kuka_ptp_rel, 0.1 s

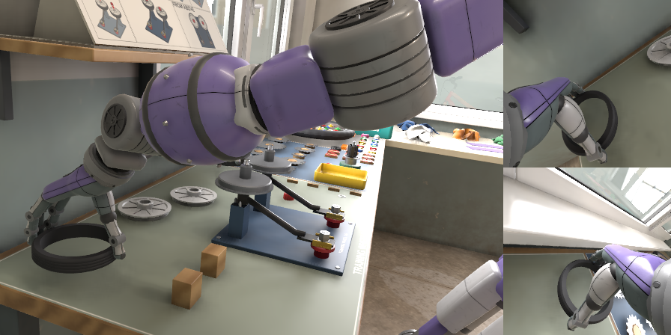R joints 74 27 -66 48 24 -59 78, 644 -315 55, 0 0 -100, 73 -69 1, 96, tips 16 -19 119, 22 111 121, 4 112 123, -13 109 121. L joints 69 40 -64 58 50 -36 25, 623 314 53, 1 0 -100, -100 0 -1, 96, tips 16 20 119, 21 -112 121, 4 -112 123, -13 -109 121. Torso joints 472. Base. Camera 231 756 349, 29 -92 -27, -94 -33 10

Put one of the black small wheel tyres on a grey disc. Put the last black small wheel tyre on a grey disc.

R: PTP_REL {A1 -0.11, A2 3.33, A3 0.50, A4 7.59, A5 0.70, A6 -2.76, A7 -1.20}
L: PTP_REL {A1 -0.33, A2 2.80, A3 0.54, A4 6.43, A5 -0.68, A6 -2.99, A7 2.08}
